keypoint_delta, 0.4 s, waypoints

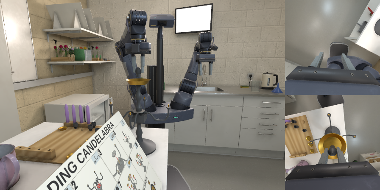R -19 43 781, 0 100 0, 97 0 -26, 27. L 401 86 1075, 2 99 -11, -98 0 -21, 60. Base. Camera 1330, 0 20 98, 100 1 0

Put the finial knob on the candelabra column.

R498508495526499493475499507
